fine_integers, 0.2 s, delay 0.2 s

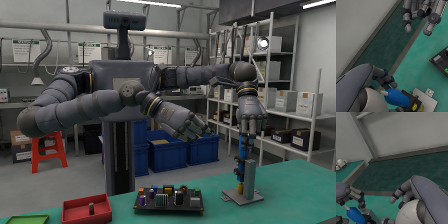R 622 84 220, 0 83 -56, 100 0 0, 16, tips 15 25 125, 15 69 125, 7 44 74, -10 40 66, -21 39 59. L 618 225 174, 0 0 -100, -88 47 0, 36, tips 15 -21 125, 23 -72 126, 6 -72 125, -10 -40 62, -21 -39 56. Base. Camera 1148 -252 381, -90 39 -18, 40 92 0
62192,8427,21984,-16370,-16280,-8664,1645,1503,2475,12456,1546,6886,12526,653,4354,7403,-991,3993,6606,-2146,3905,5934,61849,22543,17377,16122,-26946,-30,3629,1463,-2077,12456,2321,-7245,12581,597,-7166,12549,-961,-4039,6246,-2133,-3944,5611,0,0,0

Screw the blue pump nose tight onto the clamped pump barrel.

62160,8444,22044,-16369,-16279,-8670,1633,1491,2526,12424,1530,6795,12526,649,4296,7371,-1001,4008,6595,-2089,3928,5913,61873,22421,17378,25009,-18994,-17,2747,1472,-2654,12456,2320,-6697,12581,596,-6717,12549,-958,-4063,6599,-2086,-3940,5988,-5,-2,0
